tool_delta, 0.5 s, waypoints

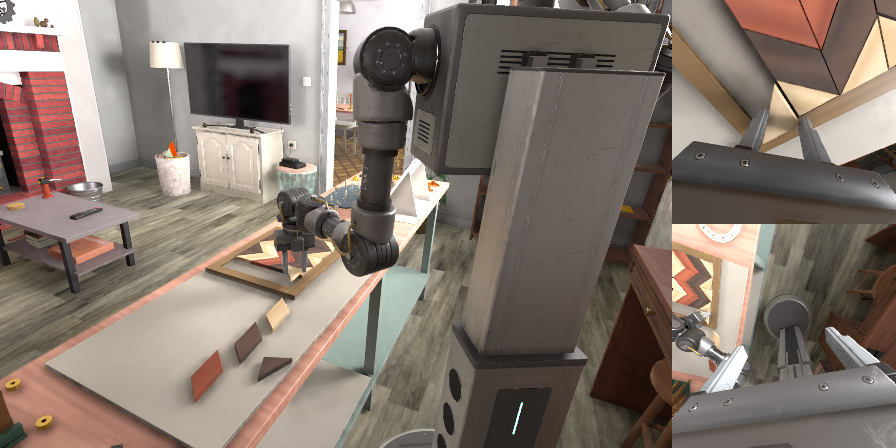R 352 70 1049, 0 100 0, 100 0 9, 110. L -100 562 1021, 0 100 0, 95 0 32, 43. Base. Camera 621, 1 38 93, 100 -4 0

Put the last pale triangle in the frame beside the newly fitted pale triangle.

R500500500 L499500512500500500495 B500500500
